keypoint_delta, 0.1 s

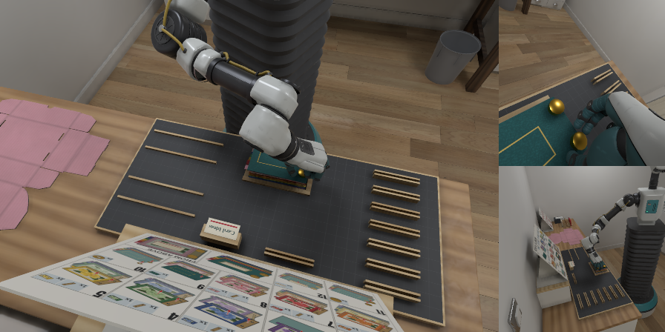R 114 652 394, 0 100 -1, 99 1 15, 30, tips 15 24 124, 24 69 125, 6 69 125, -10 41 65, -22 39 60. Base. Camera 725, -2 85 53, 100 3 0

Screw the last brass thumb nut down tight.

R501499500515499484485499519t500503500i500497500m500495500r500500500l500500500 B500500500
